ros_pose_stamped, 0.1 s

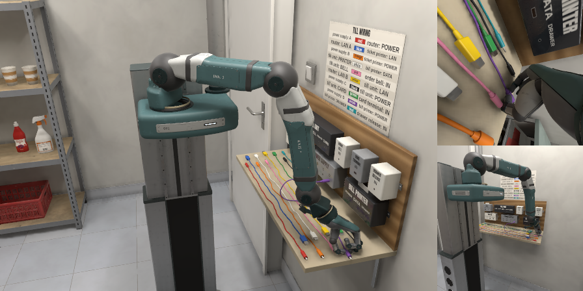R 382 479 879, 43 -2 -90, 6 100 0, 1, tips 18 34 106, 18 57 108, 7 44 69. Base. Camera 1160 -67 1664, -89 17 -41, 21 98 -3
pose: {position: {x: 0.3824, y: 0.4786, z: 0.8792}, orientation: {x: 0.032, y: 0.975, z: -0.005, w: 0.218}}
gripper: {position: 0.0014}
thumb: {thumb_x: 0.0178, thumb_y: 0.0340, thumb_z: 0.1061}
index: {index_x: 0.0185, index_y: 0.0569, index_z: 0.1076}
middle: {middle_x: 0.0066, middle_y: 0.0438, middle_z: 0.0686}
base: {forward: 0.0000, left: 0.0000, turn_left: 0.000}

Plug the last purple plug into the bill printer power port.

pose: {position: {x: 0.3834, y: 0.4788, z: 0.8783}, orientation: {x: 0.019, y: 0.972, z: -0.005, w: 0.233}}
gripper: {position: 0.0003}
thumb: {thumb_x: 0.0183, thumb_y: 0.0346, thumb_z: 0.1053}
index: {index_x: 0.0185, index_y: 0.0550, index_z: 0.1067}
middle: {middle_x: 0.0065, middle_y: 0.0438, middle_z: 0.0684}
